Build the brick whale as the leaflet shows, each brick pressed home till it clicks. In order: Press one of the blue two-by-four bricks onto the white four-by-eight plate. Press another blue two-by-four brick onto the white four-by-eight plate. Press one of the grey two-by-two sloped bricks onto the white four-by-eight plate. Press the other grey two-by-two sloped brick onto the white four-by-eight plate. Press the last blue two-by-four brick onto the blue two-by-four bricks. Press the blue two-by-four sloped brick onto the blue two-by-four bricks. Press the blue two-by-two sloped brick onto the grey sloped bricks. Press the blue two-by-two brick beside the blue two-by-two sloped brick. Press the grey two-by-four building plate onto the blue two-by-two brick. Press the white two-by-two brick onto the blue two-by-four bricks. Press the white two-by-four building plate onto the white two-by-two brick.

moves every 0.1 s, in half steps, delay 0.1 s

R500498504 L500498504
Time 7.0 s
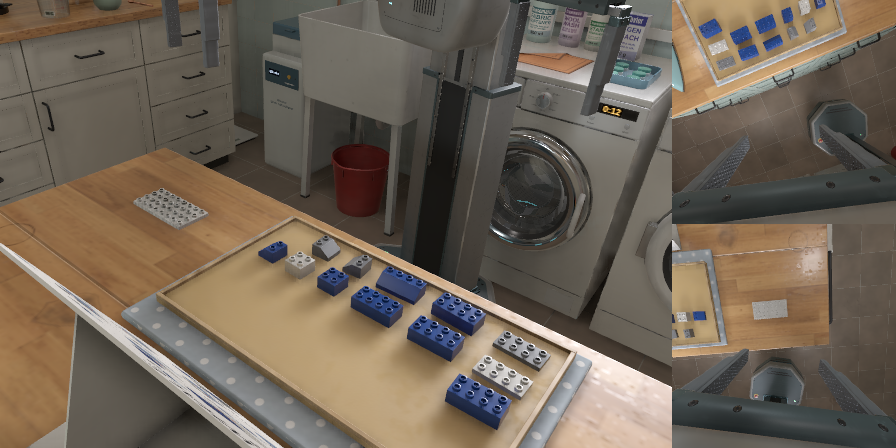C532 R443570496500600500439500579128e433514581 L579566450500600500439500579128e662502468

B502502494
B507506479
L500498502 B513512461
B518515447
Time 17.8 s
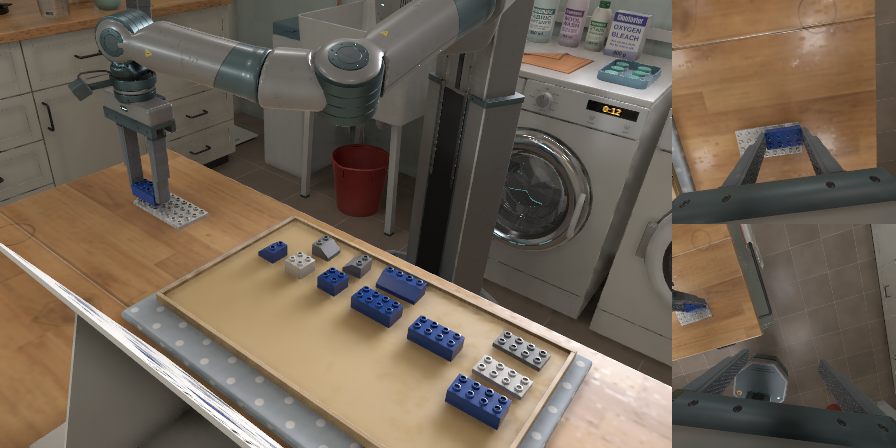C532 R405570552500600500456500590128e419517635 L425625471500600500422500563063e509565455

hold
L502502500
L502504500
L502506500
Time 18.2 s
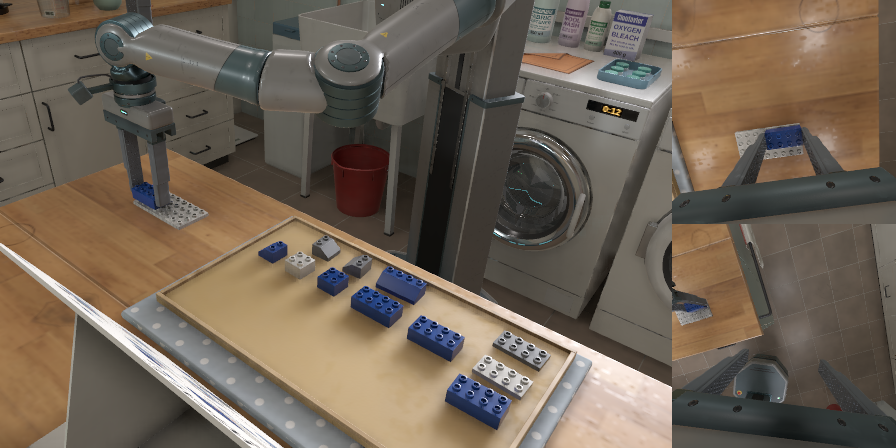C532 R405570552500600500456500590128e419517635 L425626470500600500422500563063e509565455

L502516502
L502524502
L504530502
L504536502
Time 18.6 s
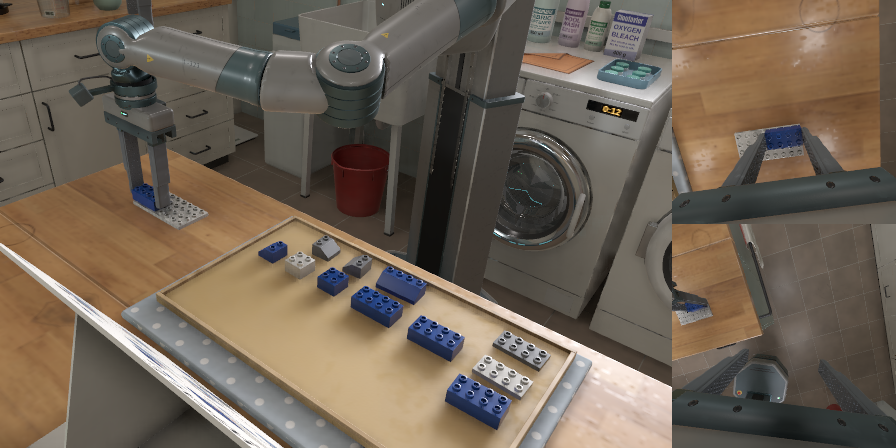C532 R405570553500600500456500590128e419517635 L425626470500600500422500563063e509566455

hold
L504530502
L504518502
L504506502
L504502502
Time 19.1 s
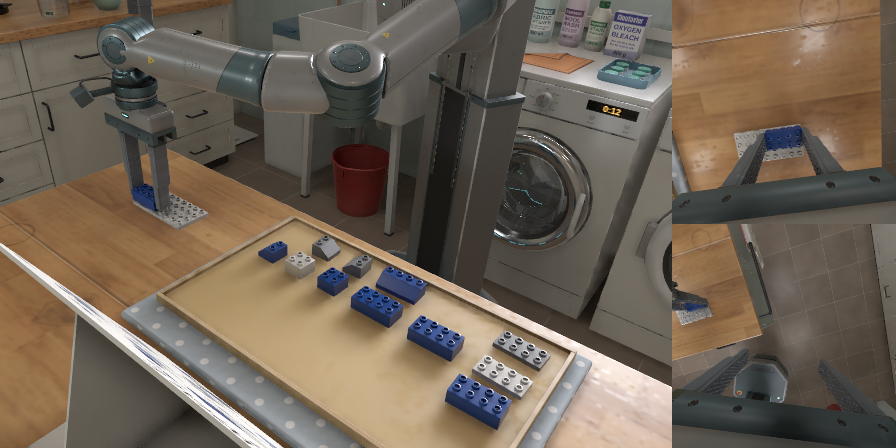C532 R405570552500600500456500590128e419517635 L425627470500600500422500563063e509566455

hold
hold
hold
hold
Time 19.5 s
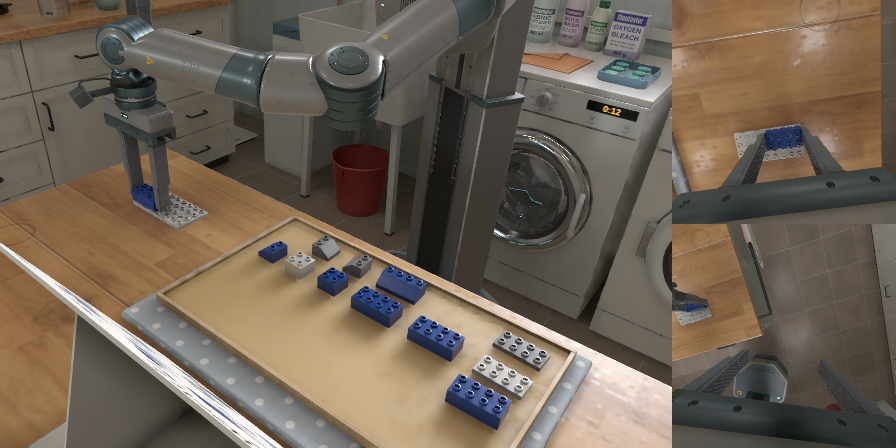C532 R404570552500600500456500590128e419517635 L425627470500600500422500563063e509566455

hold
L502496502e494490502
L502492502
L502490502
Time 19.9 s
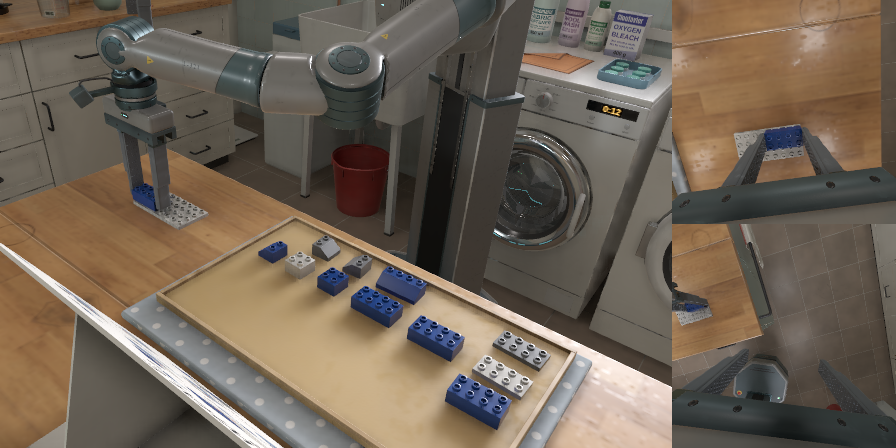C532 R405570552500600500456500590128e420517635 L425627470500600500422500563063e509565455

hold
hold
hold
hold
hold
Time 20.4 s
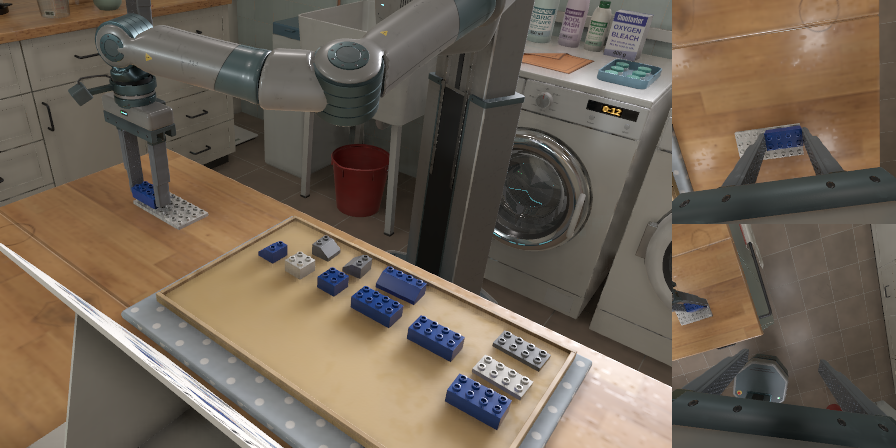C532 R405570552500600500456500590128e420517635 L425626470500600500422500563063e509565455

hold
L504498500
L504500500
hold
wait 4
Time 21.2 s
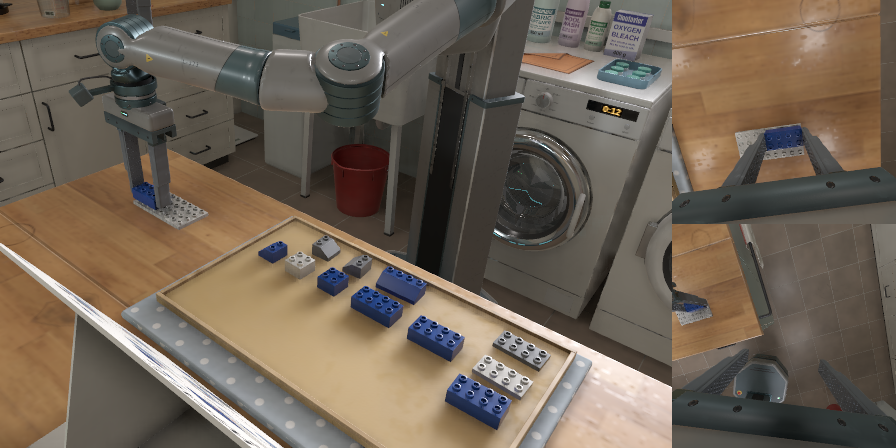C532 R405570552500600500456500590128e420517635 L425626470500600500422500563063e509565454

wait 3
L500498502
hold
L500500502
L500502502
L500504502
L502506502
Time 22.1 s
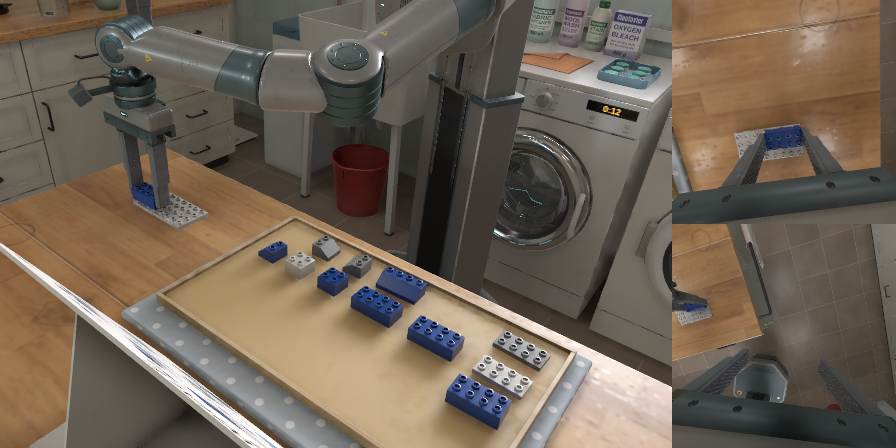C532 R405570552500600500456500590128e420517635 L425626470500600500422500563063e509565455

L502514502
L502526502
L502532502
L502538502
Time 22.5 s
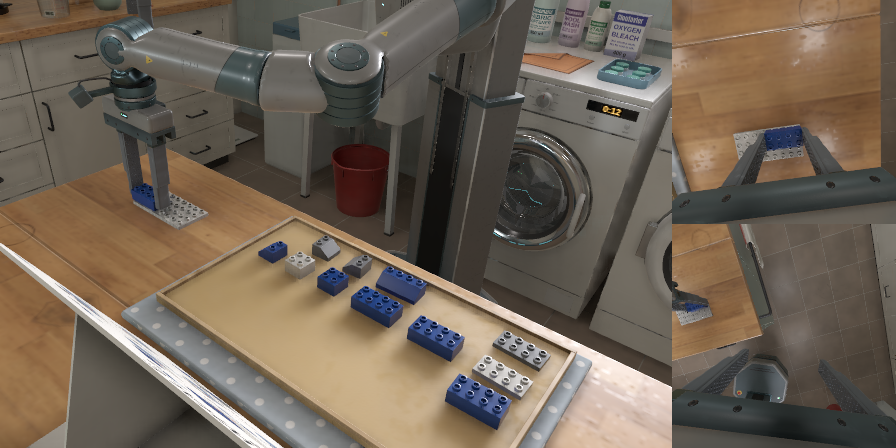C532 R405570552500600500456500590128e419517635 L425627470500600500422500563063e509565455

hold
L504536500
L504524500
L504512500
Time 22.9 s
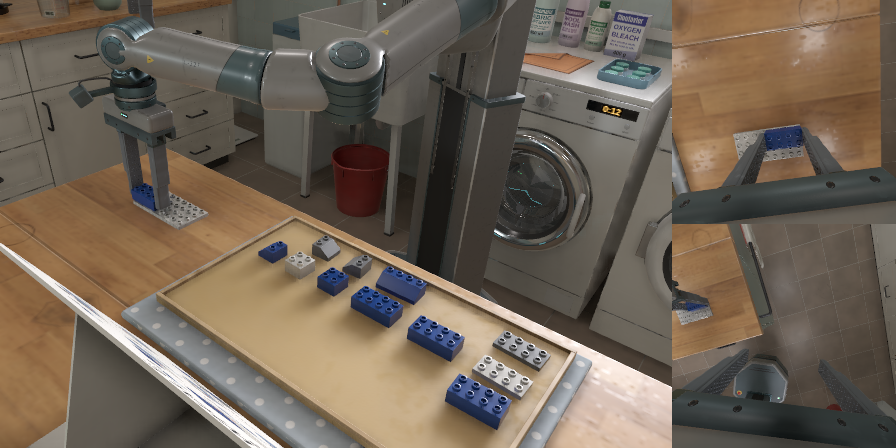C532 R405570553500600500456500590128e419517635 L425627470500600500422500563063e508566456

L504500500
L504500502500498500500
hold
hold
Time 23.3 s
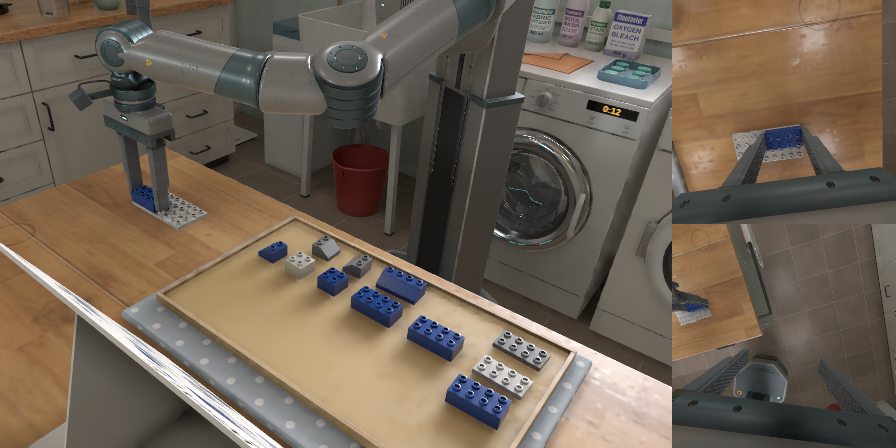C532 R404570552500600500456500590128e420517635 L424628470500600500422500563063e509566455

hold
hold
hold
L502500500500500500512
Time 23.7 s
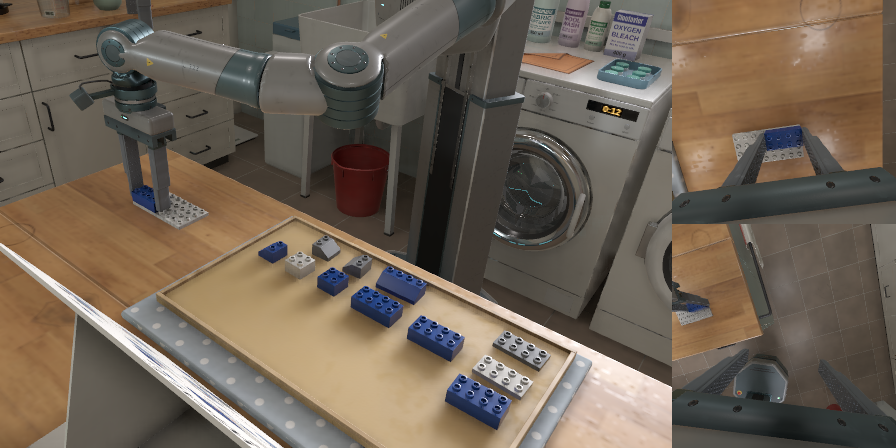C532 R405570552500600500456500590128e419517635 L425628471500600500422500563063e509566455

L502494500
L502478500
L506452498
L519424487
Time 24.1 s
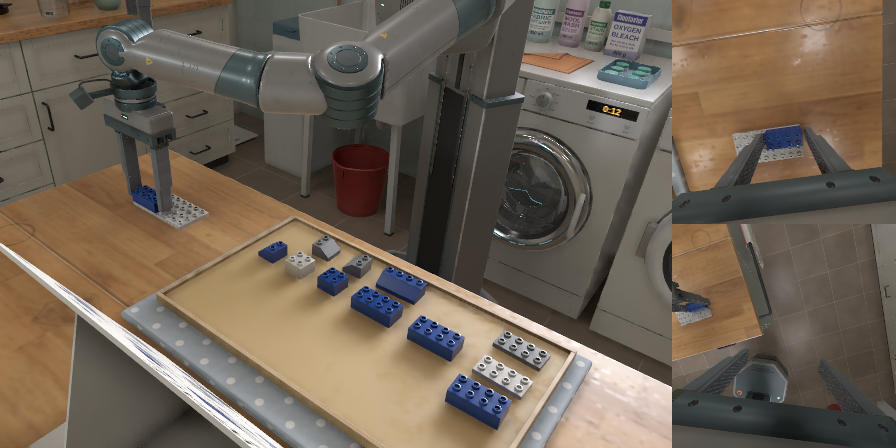C532 R404570552500600500456500590128e420517635 L425625470500600500422500563075e509565455

L539410472
L568422451
L591446434e573482435
L605472422e593488428
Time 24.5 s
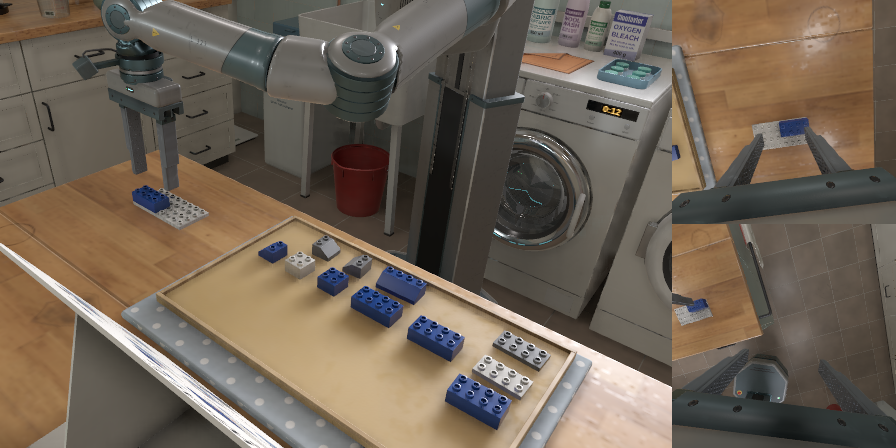C532 R405570552500600500456500590128e420517635 L433613464500600500422500563075e516560447

L611486417
L613492415
L613494417
L613496417500502498500
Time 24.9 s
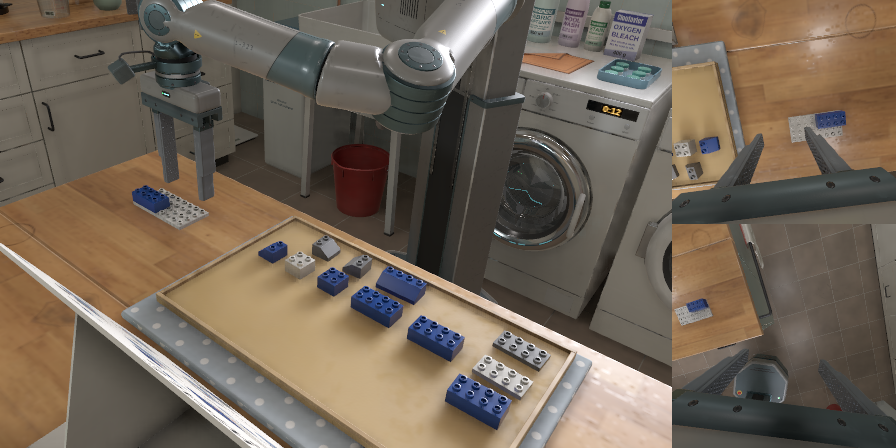C532 R405570552500600500456500590128e420517635 L451611450499600500422500563075e534559436

L613496417
L613496417
L613494417
L613494417
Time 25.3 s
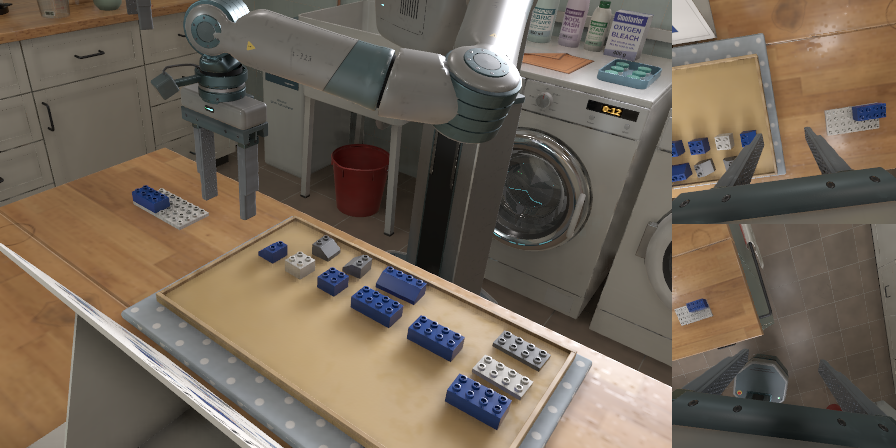C532 R405570552500600500456500590128e420517635 L469611437500600500423500563075e553558428

L613494417
L611494417
L611494417e607470484
L611494417
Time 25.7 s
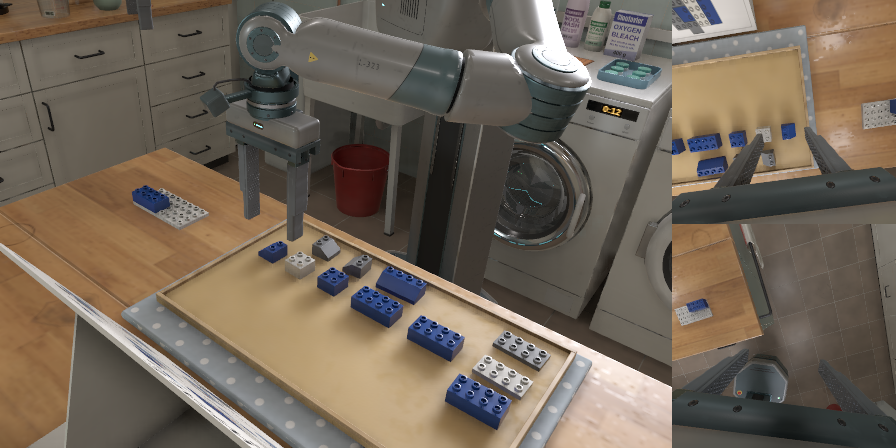C532 R405570552500600500456500590128e419517635 L487610423500600500423500563075e572555425

L613496417500500500500
L613496419
L611496419
L609504422
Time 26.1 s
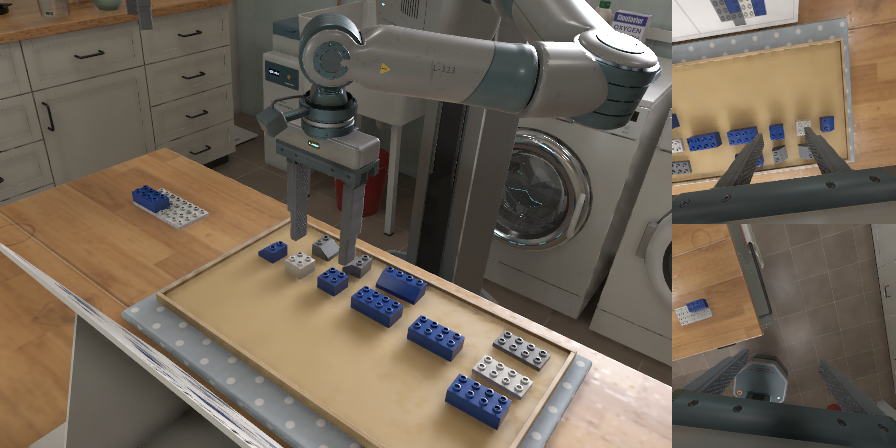C532 R405570552500600500456500590128e419517635 L505610410500600500423500563075e590549424

L601516426
L576532445
L547540468
L519532487
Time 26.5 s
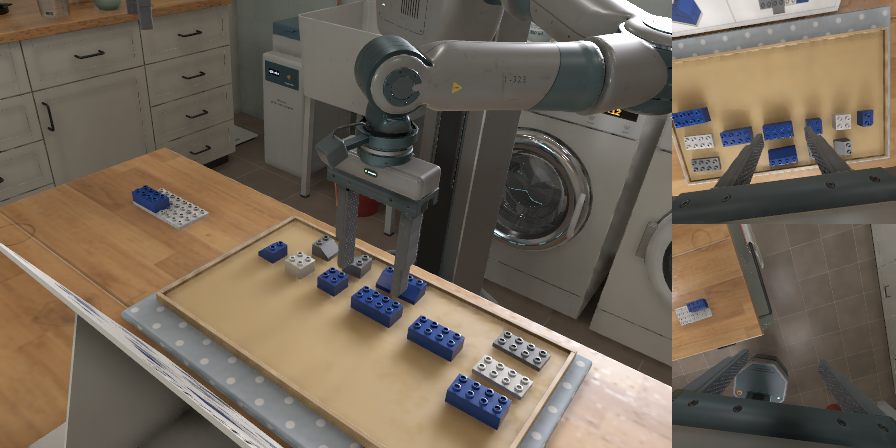C532 R405570552500600500456500590128e419517635 L519614399500600500423499563075e601545425

hold
L502504502
hold
hold
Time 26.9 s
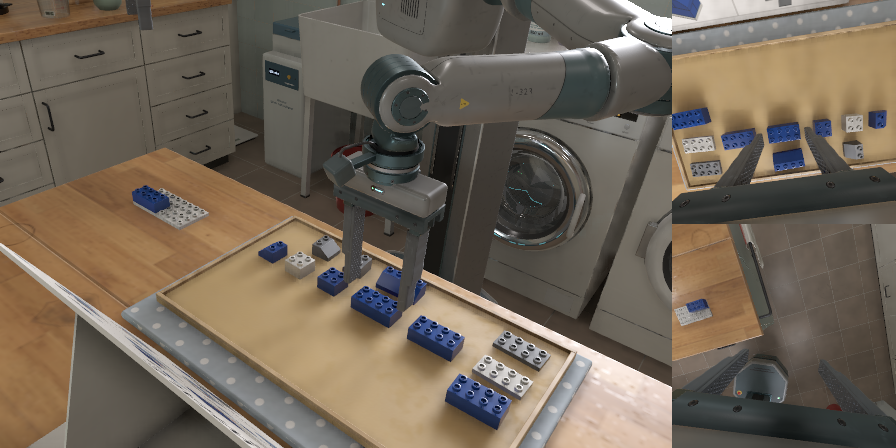C532 R405570552500600500456500590128e419517635 L520617399500600500423500563075e601546425

hold
hold
hold
L498496502
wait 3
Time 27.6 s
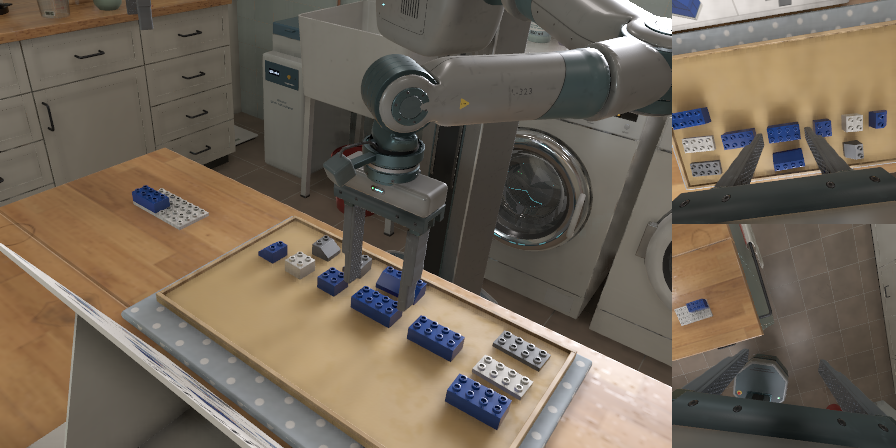C532 R405570552500600500456500590128e419517635 L519617399500600500423500563075e601546425

L502512504
L502526504
L502536504
L502536504
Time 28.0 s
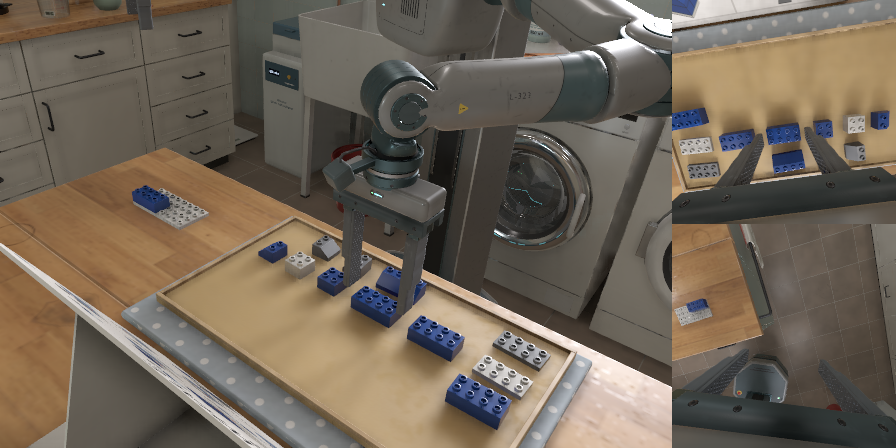C532 R405570552500600500456500590128e419517635 L520620399500600500423500563075e601547426

L502524502
hold
L502502502
L500498504500500500475
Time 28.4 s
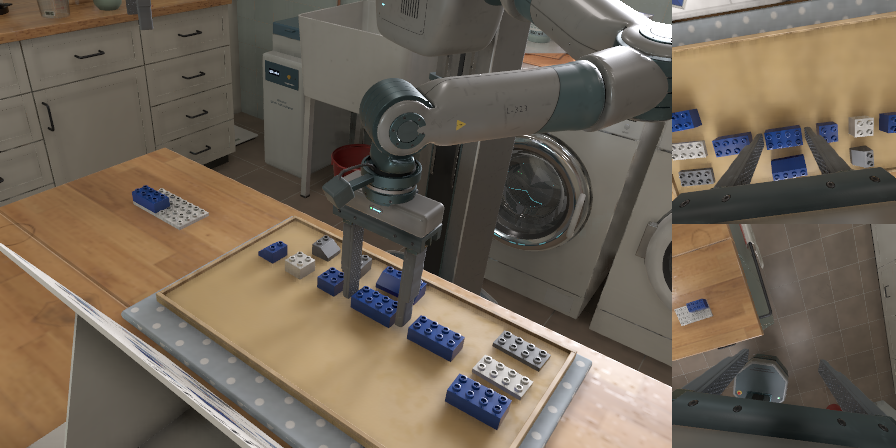C532 R405570552500600500456500590128e419517635 L520624399500600500423500563075e601548426

hold
hold
hold
L502494502
L502476502
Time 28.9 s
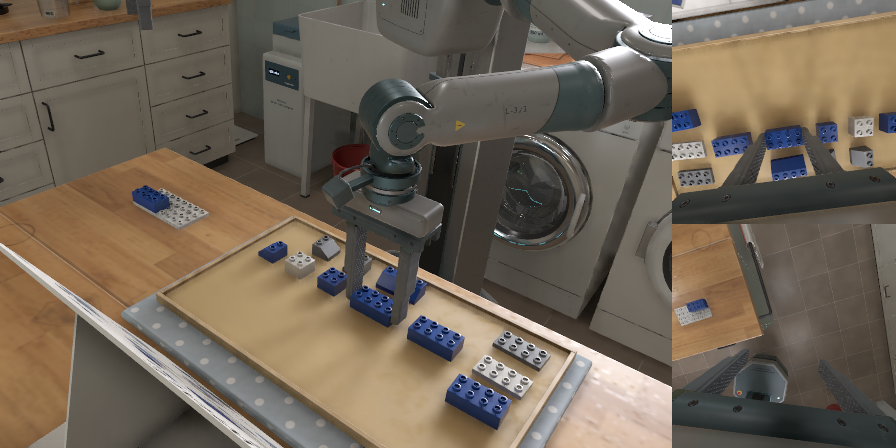C532 R405570552500600500456500590128e419517635 L519624399500600500423500563063e601548426

L496454506
L477434525
L452428546
L425444569e434512491
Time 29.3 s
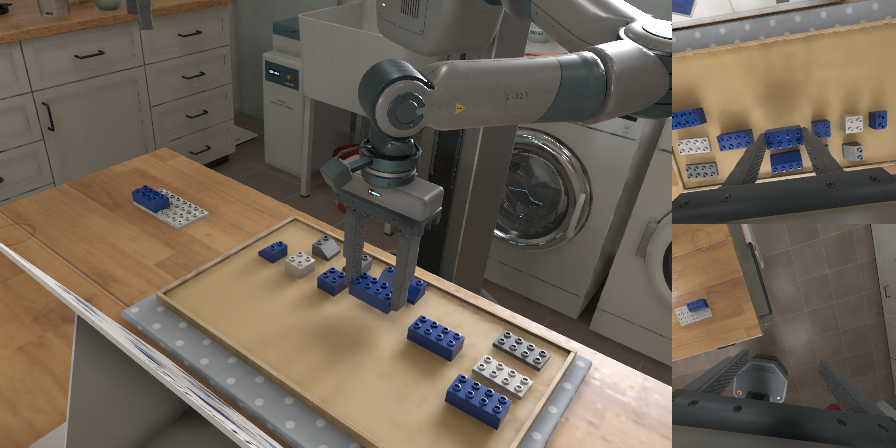C532 R405570552500600500456500590128e419517635 L517616402499600500423500563063e599547425

L409466584
L400486592
L398496594
L398500596
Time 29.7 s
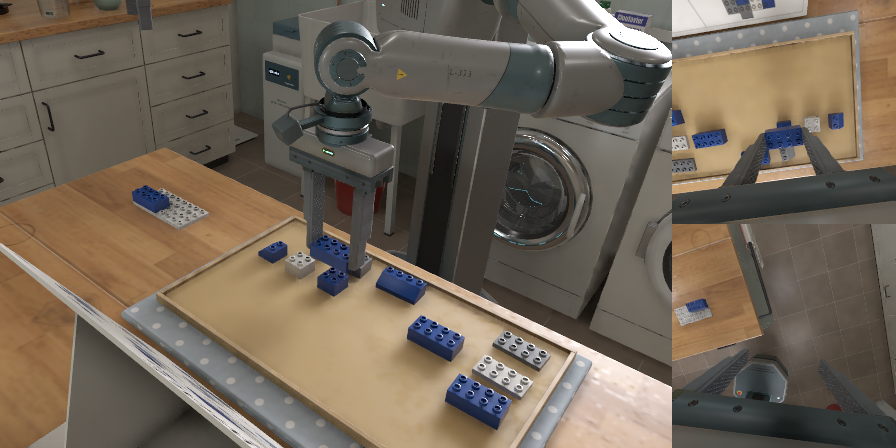C532 R405570552500600500456500590128e420517635 L501612415500600500423500563063e586551424

L398500596
L398500596
L398500596500498500500
L398500596e379526523
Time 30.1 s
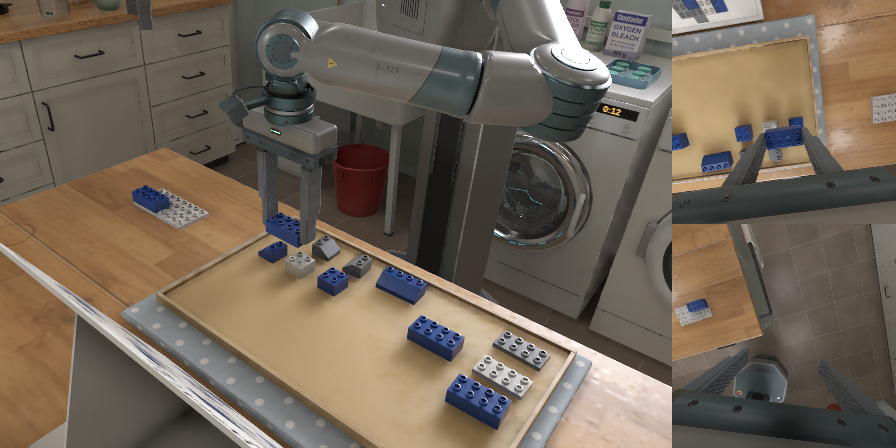C532 R405570552500600500456500590128e420517635 L484612430500600500422500563063e569556425

L398500596e379520527
L398500596
L396500594
L396500594
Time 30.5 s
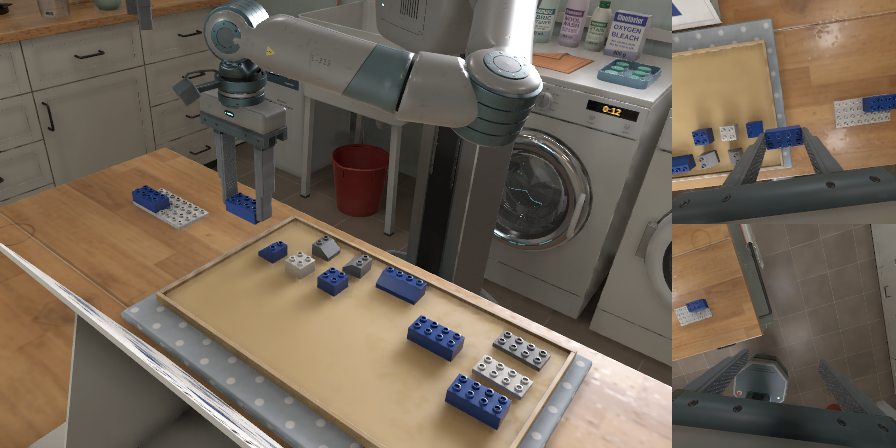C532 R405570552500600500456500590128e420517635 L467613445501600500422500562063e550560430

L398500594
L398500594
L398500594
L398502596
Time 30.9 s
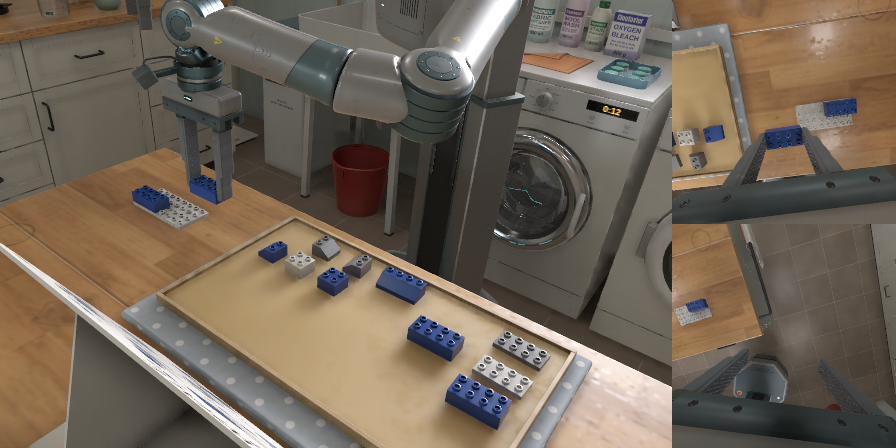C532 R405570552500600500456500590128e420517635 L450613460501600500422500562063e531562438

L400506594500498502500
L405524588e401504572
L417542577
L442554554
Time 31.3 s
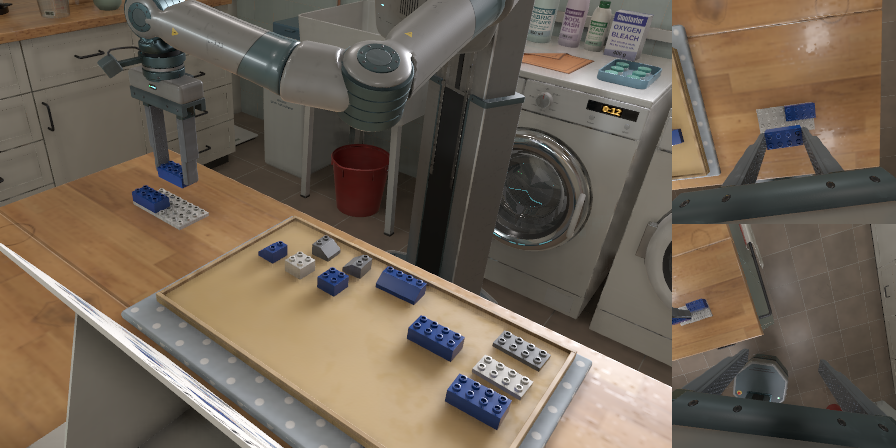C532 R404570552500600500456500590128e420517635 L434616474501600500421501562063e514563449

L469556531
L490540510
L500522502
hold
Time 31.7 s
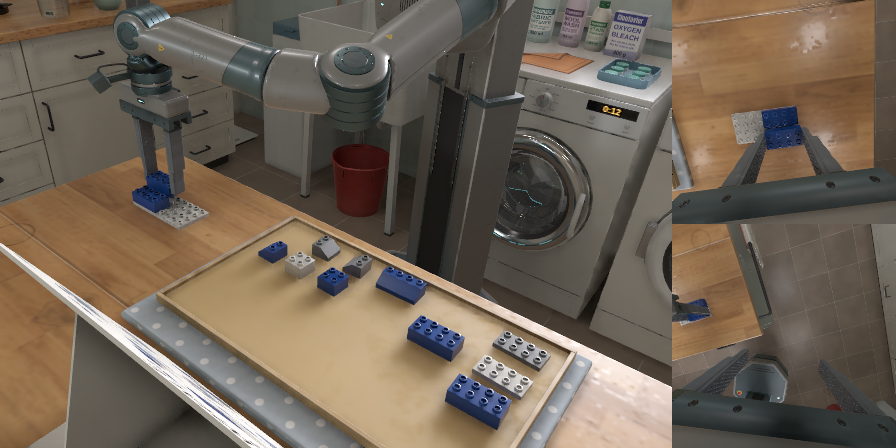C532 R405570552500600500456500590128e419517635 L430624478500600500421500562063e511566453

hold
hold
hold
hold
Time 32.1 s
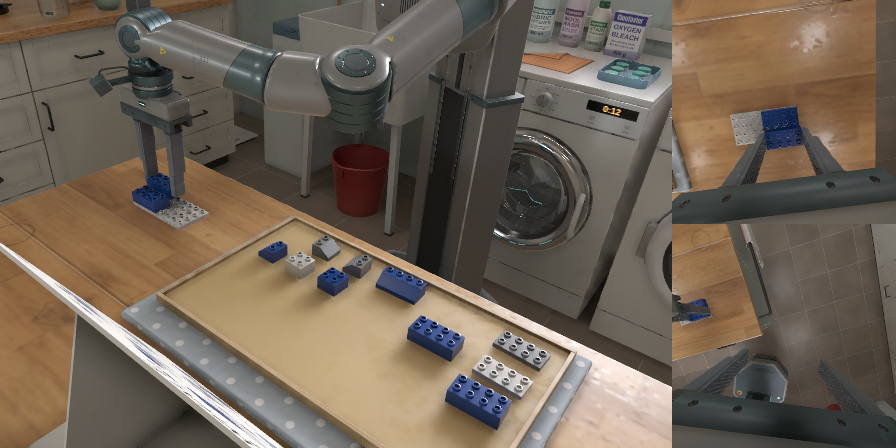C532 R405570552500600500456500590128e420517635 L430624478500600500421500562063e512566453

hold
L504498500
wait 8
L502500498498500500500
L502504496
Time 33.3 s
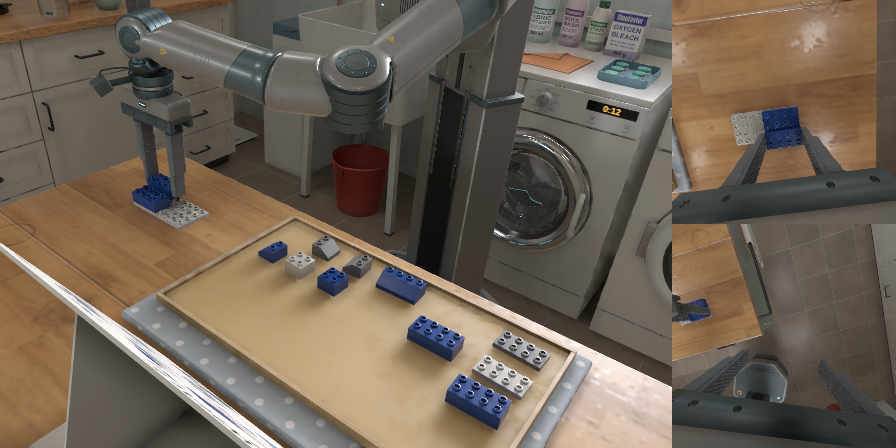C532 R405570552500600500456500590128e419517635 L430624477500600500421500562063e512566453

L502506496
L502506498
L502504500
L502506500
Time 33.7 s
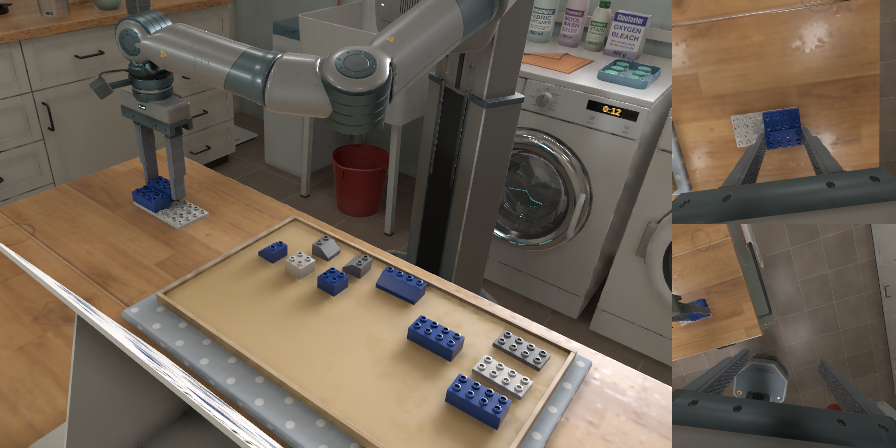C532 R405570552500600500456500590128e419517635 L430626477500600500421500562063e512567453

L502514500
L502524500
L502528500
L502532500
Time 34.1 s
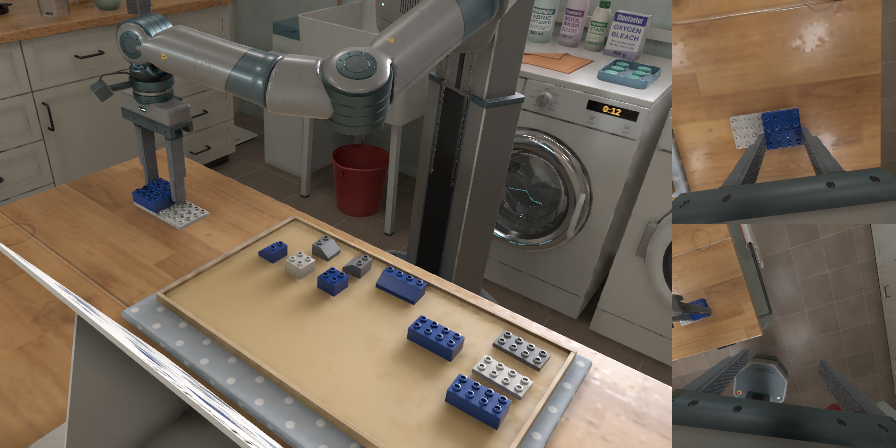C532 R405570553500600500456500590128e419516635 L430627477500600499421500562063e512568453

L502530500
L502524500
L502510500
L502498500
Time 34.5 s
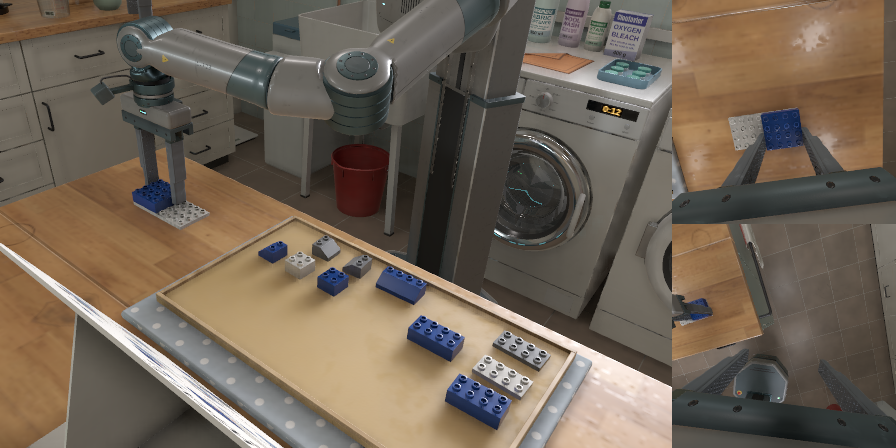C532 R405570552500600500456500590128e419517635 L430628477500600499421500562063e512568454

L502496500
hold
L504494502
hold
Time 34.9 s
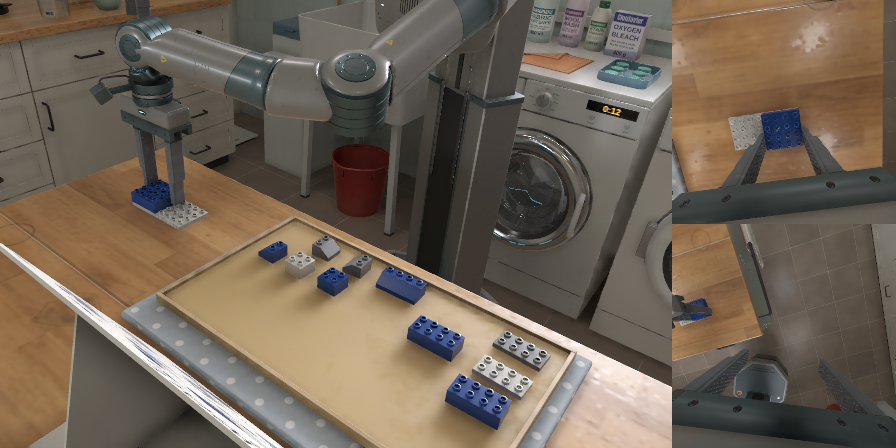C532 R404570552500600500456500590128e419517635 L430628476500600499421500562063e512568453

hold
hold
hold
L502498500500500500512
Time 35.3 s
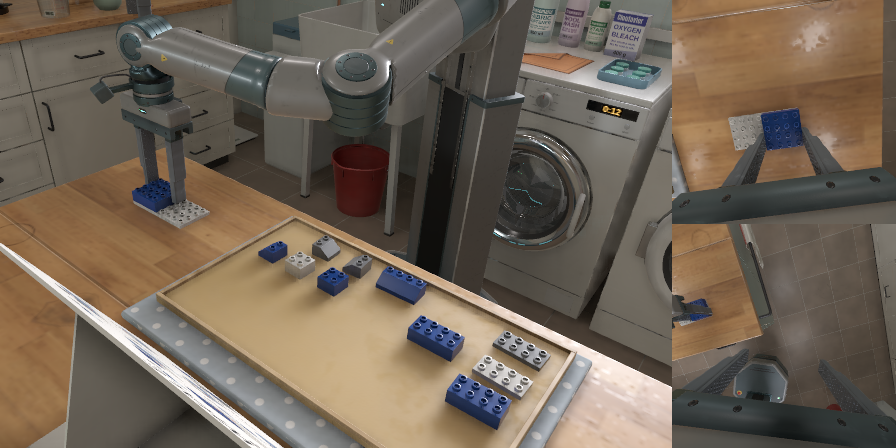C532 R405570552500600500456500590128e419517635 L430627477500600500421500562063e512568453

hold
hold
L502480500
L504458500500502500500
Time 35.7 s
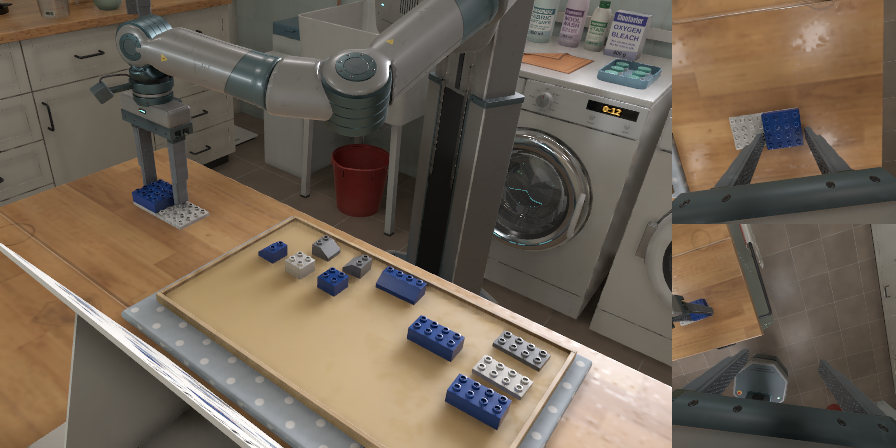C532 R405570552500600500456500590128e420517635 L430627477500600500421500562075e512568453

L517430487500512500500
L537414472500524500500
L564422447500534500500
L585444428500538500469e573468433
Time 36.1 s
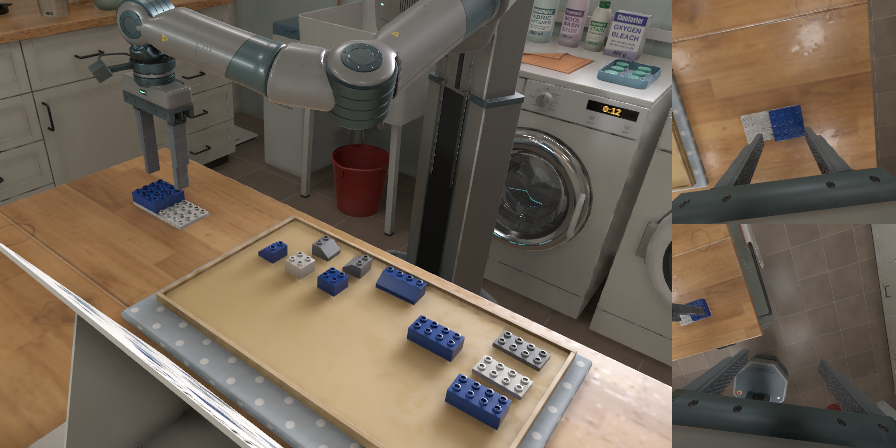C532 R404570552500600500456500590128e420517635 L434615473500600499428500570075e515562448

L599470416500540500500
L604486412502542498500
L606494412502542498500
L608496412500542498500
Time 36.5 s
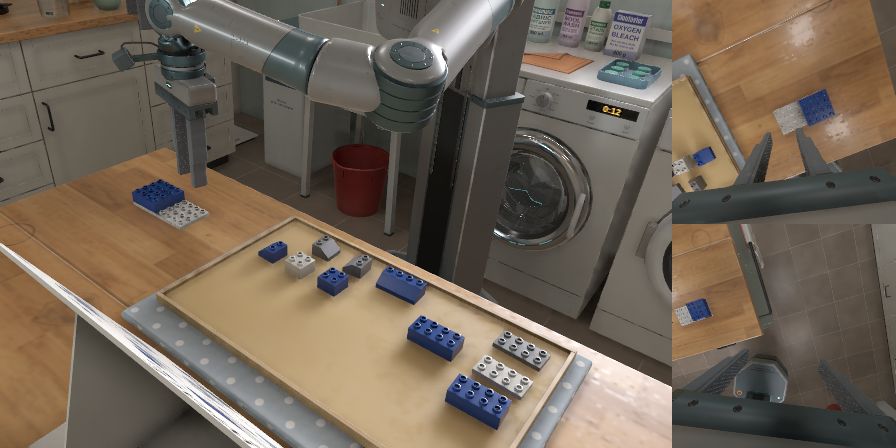C532 R405570552500600500456500590128e420517635 L450611459500600500446500584044e532559437

L608496412500542498500
L608494410500542498500
L606496410500542498500
L606496410500542500500
